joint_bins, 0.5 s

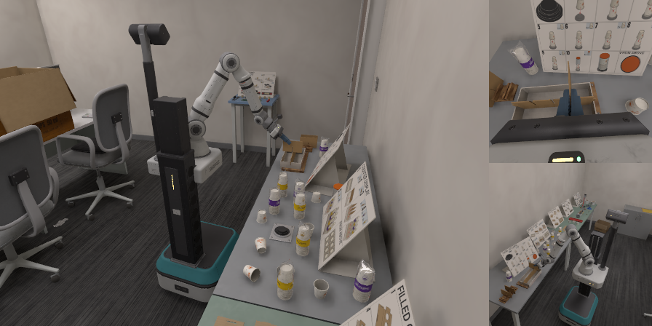R joints 53 27 130 -132 33 -22, 313 -489 932, 7 -78 -62, -100 -9 0, 2. Torso joints 485. Base. Camera -1353 -864 1606, 84 33 -43, 37 -93 -1

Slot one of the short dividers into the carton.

129 129 129 123 129 132 0 128 128 128 128
